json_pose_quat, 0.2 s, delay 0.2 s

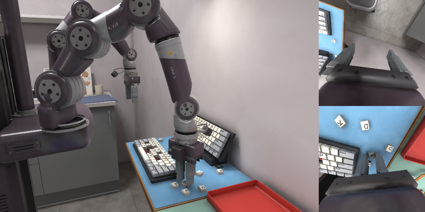R 363 -366 23, 0 0 -100, 34 -94 0, 24. L 382 178 177, 0 0 -100, 0 100 0, 94. Base. Camera 67 -816 369, 42 88 -22, 90 -44 -2
{"right": {"position": [0.363, -0.366, 0.023], "rotation": [0.002, -0.985, -0.172, 0.001], "gripper": 0.024}, "left": {"position": [0.382, 0.178, 0.177], "rotation": [0.001, 0.000, -1.000, -0.001], "gripper": 0.094}, "base": [0.000, 0.000, 0.000]}

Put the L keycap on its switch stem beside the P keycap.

{"right": {"position": [0.364, -0.366, 0.017], "gripper": 0.014}}
